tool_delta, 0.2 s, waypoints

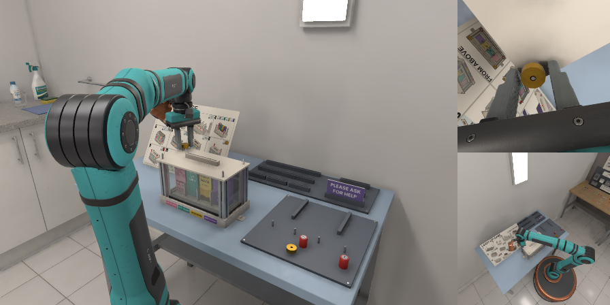R -159 379 1030, 0 100 0, -81 0 -59, 34. Base. Camera 1377, 0 37 93, 100 1 0

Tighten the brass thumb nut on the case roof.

R499499500500500385500 B501501500
